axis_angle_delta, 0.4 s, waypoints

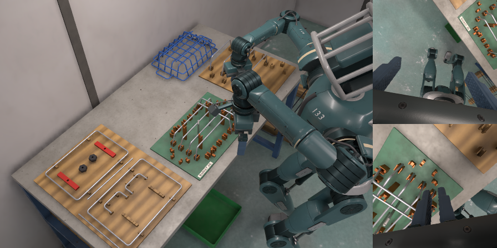R 346 -329 159, 3 1 -100, -95 -32 -3, 13. L 381 170 429, 0 0 -100, 0 -100 0, 110. Base. Camera 495 849 1290, 4 -64 -77, -100 -3 -3

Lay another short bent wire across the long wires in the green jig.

right position: -5.0 -9.1 0.0; rotation: 0.00 0.02 -1.00 25.2
left position: 0.0 0.0 0.0
base: 0.0 0.0 0.0
